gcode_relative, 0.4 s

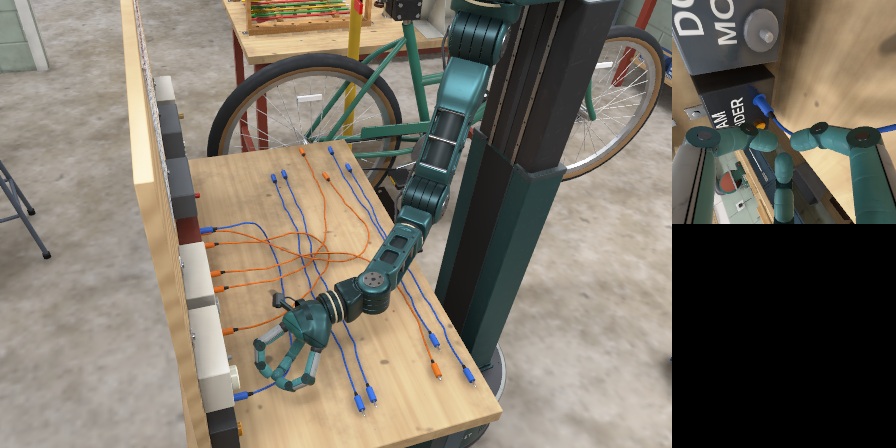R 639 325 75, 73 34 -59, -68 38 -63, 16, tips 0 -16 136, 14 8 136, -14 8 136. Base. Camera 796 858 938, -33 -67 -66, -91 41 5

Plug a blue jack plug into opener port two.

G91 G1 X-63.5 Y-10.4 Z6.8 A-2.9 B-5.5 C14.7 S16.3
